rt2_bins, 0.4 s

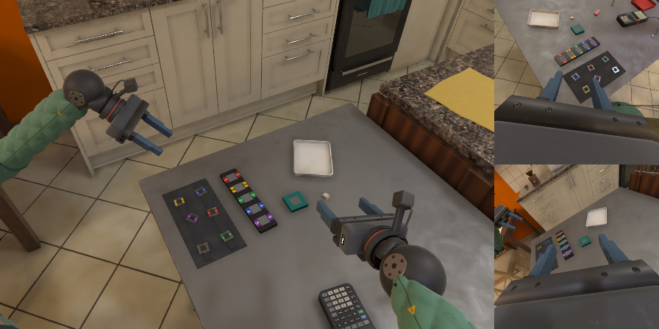R 592 -458 1014, 71 60 -37, 58 -79 -17, 80. L 645 -4 970, 17 -76 -63, -98 -17 -7, 52. Camera 110 -482 1600, 63 29 -72, 41 -91 -1

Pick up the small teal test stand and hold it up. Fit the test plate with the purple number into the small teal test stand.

0 167 167 79 104 134 152 70 96 87 80 130 137 115 135
